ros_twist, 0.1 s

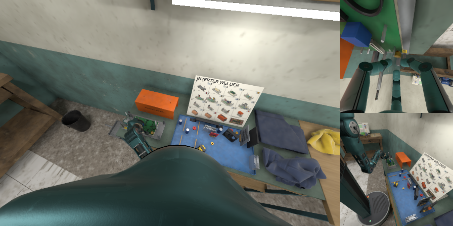R 391 358 64, 29 72 -63, -79 55 27, 23, tips 0 -20 152, 17 10 152, -17 10 152. Base. Camera 98 13 764, 53 10 -84, 19 -98 0

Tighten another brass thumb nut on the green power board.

twist: {linear: {x: 0.002, y: -0.001, z: -0.039}, angular: {x: 0.31, y: 0.02, z: -0.16}}
gripper: {position: 0.023}
thumb: {thumb_x: 0.000, thumb_y: 0.000, thumb_z: 0.000}
index: {index_x: 0.000, index_y: 0.000, index_z: 0.000}
middle: {middle_x: 0.000, middle_y: 0.000, middle_z: 0.000}
cmd_vel: {linear: {x: 0.000, y: 0.000}, angular: {z: 0.00}}
